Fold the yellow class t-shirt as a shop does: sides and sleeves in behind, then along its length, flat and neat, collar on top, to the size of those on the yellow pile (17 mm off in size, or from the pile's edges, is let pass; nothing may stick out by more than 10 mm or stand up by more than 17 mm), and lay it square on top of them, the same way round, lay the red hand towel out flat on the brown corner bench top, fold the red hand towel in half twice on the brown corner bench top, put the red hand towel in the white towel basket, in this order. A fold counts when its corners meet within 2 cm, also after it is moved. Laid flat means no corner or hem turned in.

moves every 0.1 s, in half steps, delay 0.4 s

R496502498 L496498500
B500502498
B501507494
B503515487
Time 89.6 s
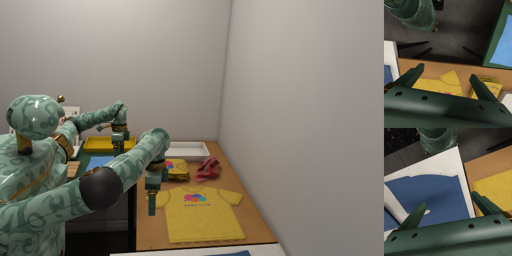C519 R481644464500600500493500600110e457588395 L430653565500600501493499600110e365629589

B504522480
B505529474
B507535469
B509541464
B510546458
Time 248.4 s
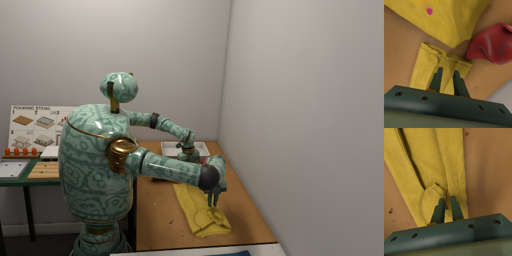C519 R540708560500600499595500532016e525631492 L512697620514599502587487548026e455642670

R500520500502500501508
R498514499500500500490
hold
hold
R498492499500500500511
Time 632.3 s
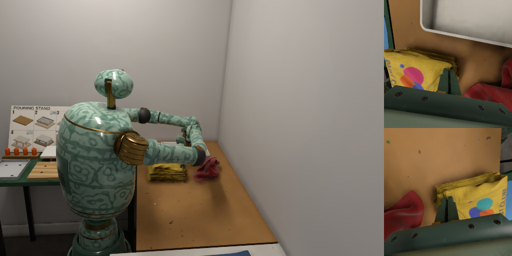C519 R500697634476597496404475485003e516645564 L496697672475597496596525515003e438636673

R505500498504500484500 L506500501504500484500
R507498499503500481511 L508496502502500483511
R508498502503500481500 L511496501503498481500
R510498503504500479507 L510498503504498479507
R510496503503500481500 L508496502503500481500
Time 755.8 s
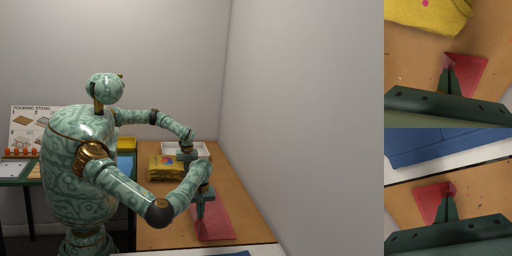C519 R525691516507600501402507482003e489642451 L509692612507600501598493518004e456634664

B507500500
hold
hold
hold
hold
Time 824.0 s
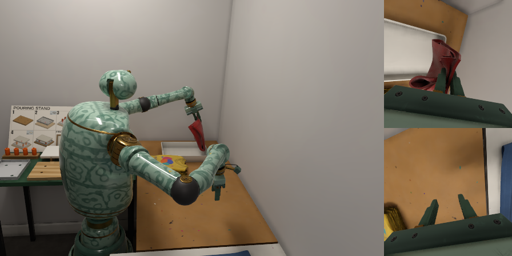C519 R540678539505598518519517403049e506628464 L521658729541589517589456515011e434627693

L497522496498498499500
L492522498
L486522497
L480520499499498497500
L474522498497498496500
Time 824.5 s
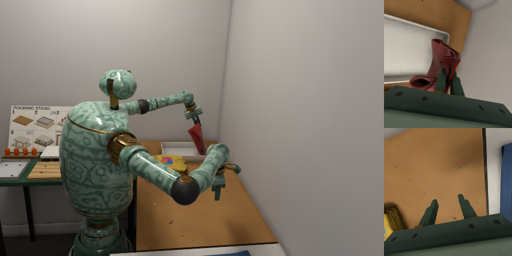C519 R540678539505598518519517403049e506628464 L521665727541590516589456515011e432630693

L470524498
L467524499
L465524498498500499500
L466524497
L467526499
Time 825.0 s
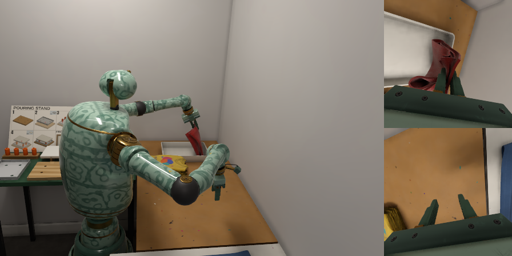C519 R540678539505598518519517403049e506628464 L516672727543589516588455515011e424634696

L469528500496498498500
L467530499
L465530498
L465530498498500499500
L467530499e466500505
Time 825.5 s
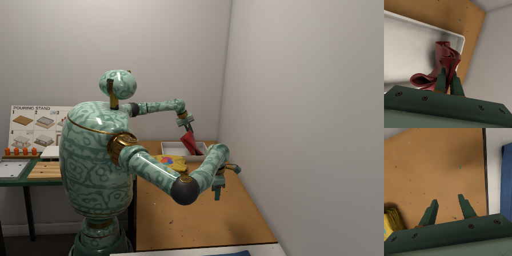C519 R540678539505598518519517403049e506628464 L508678726543589515588455515011e416637699

L469532500496500498500
L469530500
L471528499
L473526500
L475526501496498498500
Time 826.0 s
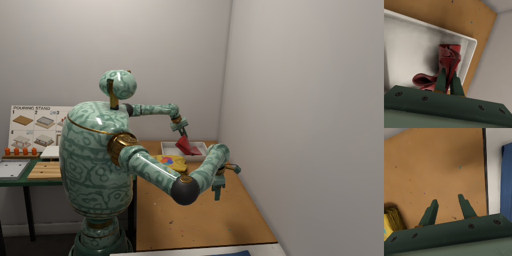C519 R540678539505598518519517403049e506628464 L499687726543589513588455515011e406639700

L478526500496500500500
L480524499
L480522499497500501500
L480522499496500500500
L484520501
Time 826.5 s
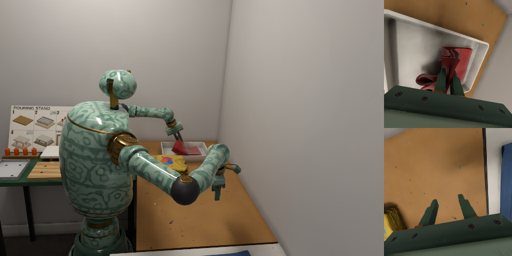C519 R540678539505598518519517403049e506628464 L492695726544589511588454516011e399640700

L487518500497498501500
L487518498
L491516500
L491516500499500502500
L492518498
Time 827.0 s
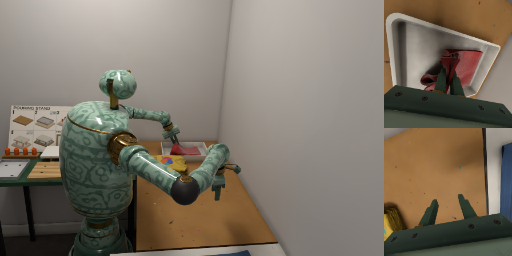C519 R540678539505598518519517403049e506628464 L487702726544589508588455516011e395642700

L494516499499498502500
L496514500
L496512500
L496508500
L496506500
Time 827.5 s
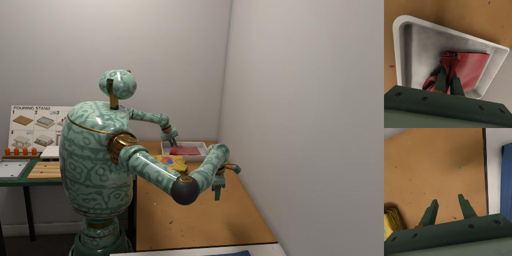C519 R540678539505598518519517403049e506628464 L484707726542590508589457516011e394643700

L498502499499500502500
hold
hold
hold
hold
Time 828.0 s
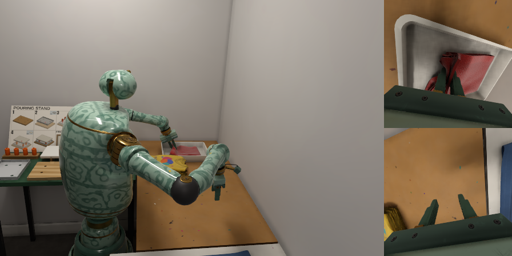C519 R540678539505598518519517403049e506628464 L483710726542590508589457517011e394644700

hold
L498498499499500502510
L496498500
L494498499500498504509
L494496499499498506500
L495494497499500506512
L493494496498500508500
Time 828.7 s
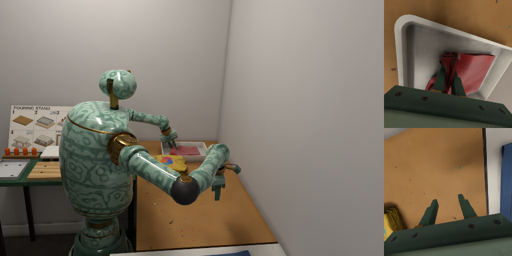C519 R540678539505598518519517403049e506628464 L483710725541591507589458516021e394644700

L492492498498500508509
L494492499498500508500
L494494499498500508505
L495492497498502508500
L495492497498502508500
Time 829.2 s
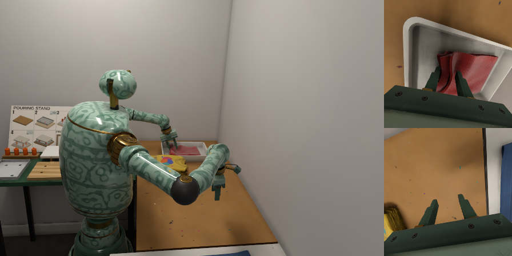C519 R540678539505598518519517403049e506628464 L481708725535594507592465518045e395643700

L494488499498500508500
L494484499498500508503
L494478499500500509500
L494476499499500511500
L496474500497500510500
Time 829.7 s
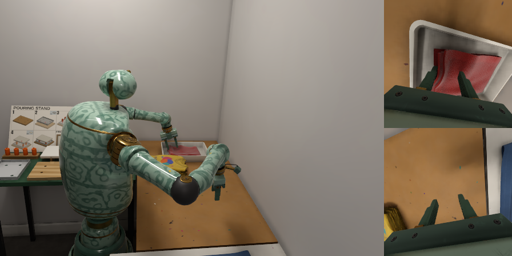C519 R540678539505598518519517403049e506628464 L480706725528596505594472518050e397642700

L498476499498500508500
L498480499499500506500
L498486499500500504500
hold
L498498499499500502500
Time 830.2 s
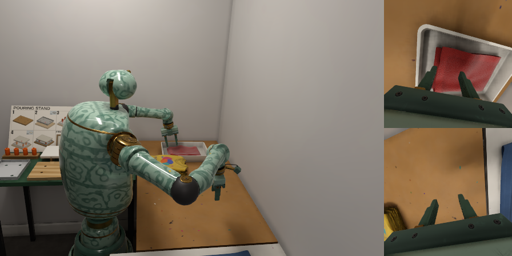C519 R540678539505598518519517403049e506628464 L479700725519598503596480518053e400640701

hold
hold
L501502503499500502497
L504506506500500504487
L506510510499500506500
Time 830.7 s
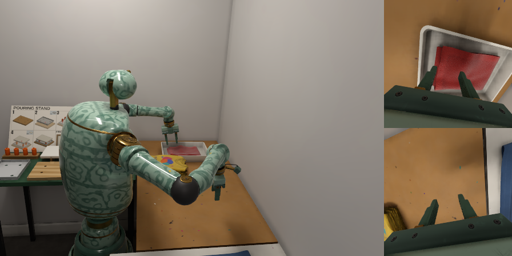C519 R540678539505598518519517403049e506628464 L478698725517599503597483518053e401639701

L508512515497500510488
L509516518498500513500
L509518518498502513490
L509518518498502513500
L508518515499500511496
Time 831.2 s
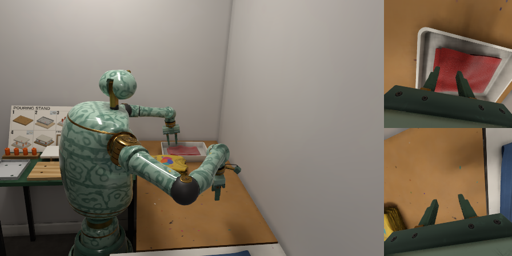C519 R540678539505598518519517403049e506628464 L479700727513599502597487519029e404640700

L505520512500500509500
L503518508499500506500
L503514504
L500514500
L498516499
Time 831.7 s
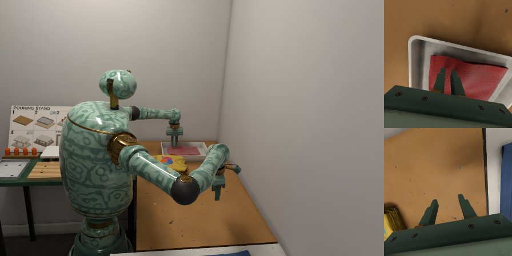C519 R540678539505598518519517403049e506628464 L482705732502600500598498518014e417642697

L500516500
L500514500
L498512499
L498510499
L498508499
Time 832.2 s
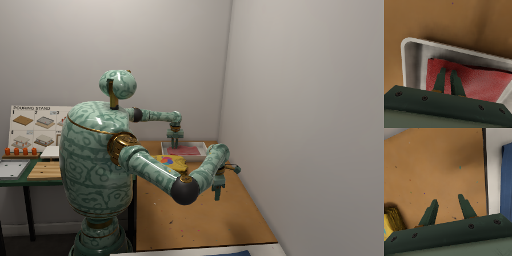C519 R540678539505598518519517403049e506628464 L482709732500600499598500518014e422644695

hold
L496506498
L495506497
L493504496
L493504496
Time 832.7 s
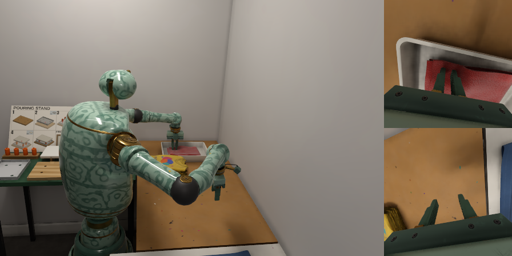C519 R540678539505598518519517403049e506628464 L482711732500600500598500518014e423645694

L493506496
hold
hold
hold
L498500499
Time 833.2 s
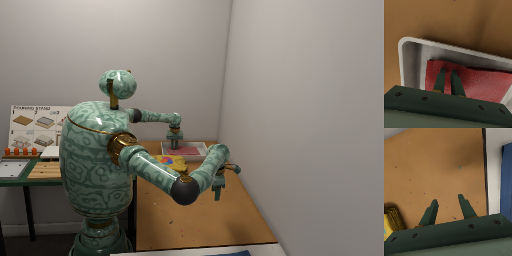C519 R540678539505598518519517403049e506628464 L482711732500600500598500518014e421645695

L498494499500500500503
L498486499
L500480500500500500504
L502480501
L502482501500500500509
L506488501
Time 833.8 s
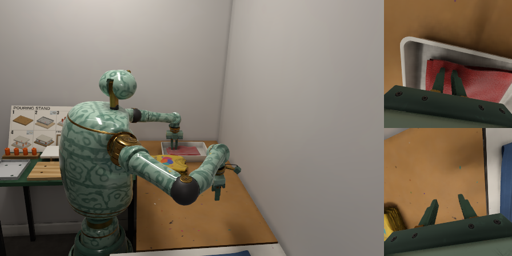C519 R540678539505598518519517403049e506628464 L481710732500600500598500518017e420645695

L511492501500500500519
L519494503
L524496505500500500521
L527498504
L530498503500500500517
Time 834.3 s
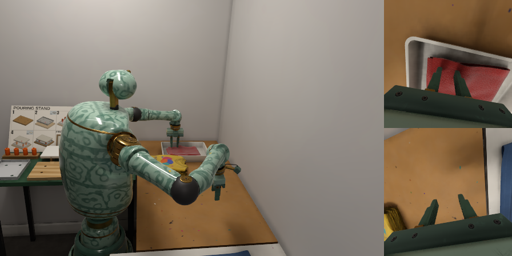C519 R540678539505598518519517403049e506628464 L483706732500600500598500518049e421643695

L530498503
L525498503500500500507
L519498503
L513500502
L506504501
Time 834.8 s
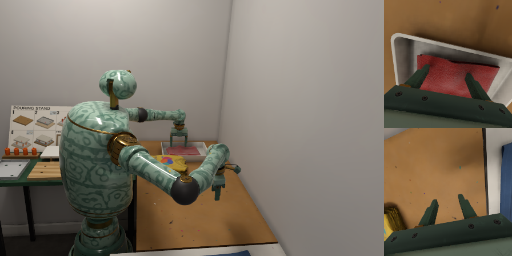C519 R540678539505598518519517403049e506628464 L490705733500600499598500518087e430642692

L500508500
L498516499
L498520499
L499522497e537502471
L497522496e548496461
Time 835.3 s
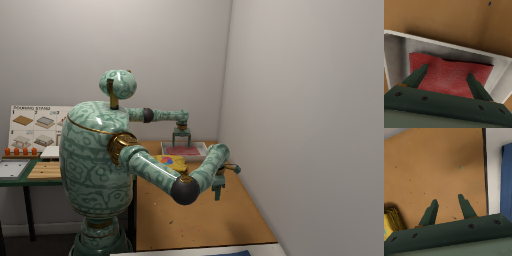C519 R540678539505598518519517403049e506628464 L494706734501600500598500518094e441640686

L495520493499500502500e521502481
L496510503e492510507
Le486510511
L496510500500500500505
Le501506498
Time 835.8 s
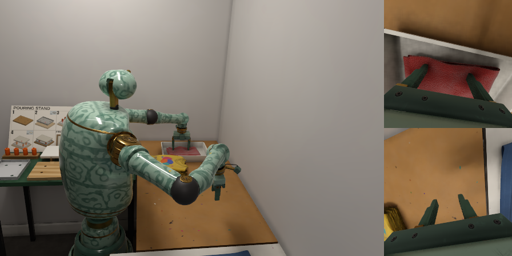C519 R540678539505598518519517403049e506628464 L493710734500600500598500518094e447640680

L495510502500500500504
Le487508509
L493508501e470514525
Le475512519
hold
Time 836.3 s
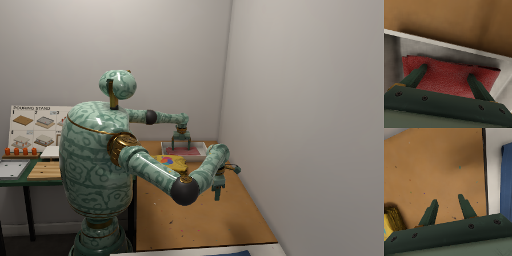C519 R540678539505598518519517403049e506628464 L493711734501600500598500518101e446641681

hold
L495504502
L495500502
L493492501
L494486499
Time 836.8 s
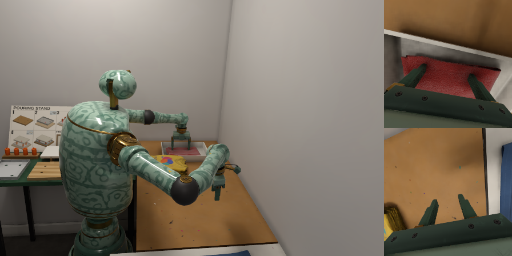C519 R540678539505598518519517403049e506628464 L493711734501600500598499518101e443642684

L496482500
L496478500500500500497
L492476498501500498500
L487480494502500496500
L482480491501500494500
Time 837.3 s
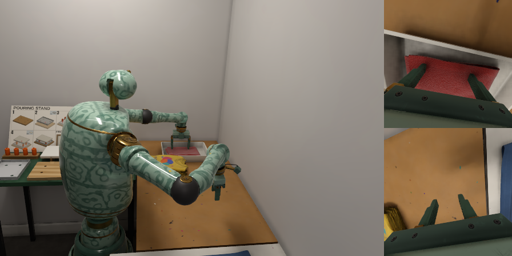C519 R540678539505598518519517403049e506628464 L492709734500600499598500518102e439642686

L479478488501500494497
L474478485502500492500
L470478483501498489500
L469480482501498489500
L471480481501500489495
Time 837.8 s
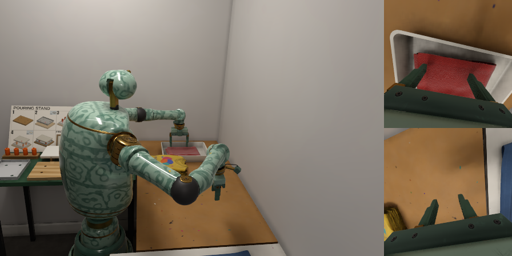C519 R540678539505598518519517403049e506628464 L489704732503600501598497518096e428642693

L475484483501500489500
L478488487500500491500
L483490489501500494500
L488494492500500496500
hold
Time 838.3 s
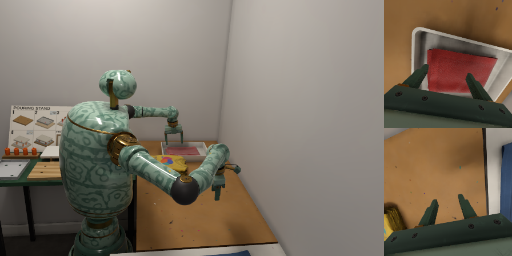C519 R540678539505598518519517403049e506628464 L482699727513599503597487518091e409641699

L498498499
L500498500
hold
hold
L498492499
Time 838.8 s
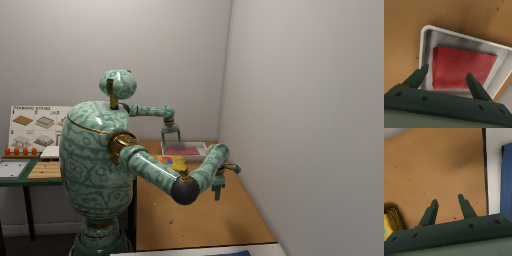C519 R540678539505598518519517403049e506628464 L478697724517598503597483518091e401640701

L497484496
L497472492499500502500
L497462487500502504503
L496454485500502504500
L495448482500500504500
L495444482500500504500
L496446480497500505500
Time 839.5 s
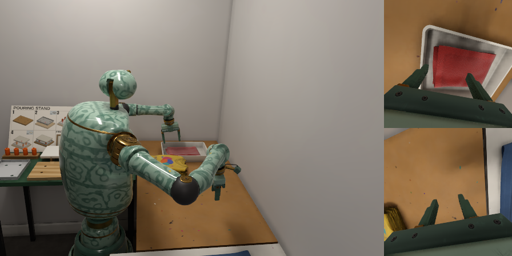C519 R540678539505598518519517403049e506628464 L478694724517599503597483518091e401638701

L495450478497500505500
L496456476500500504500
L495460475500500504503
L495464471498500504500
L495464462498500504500
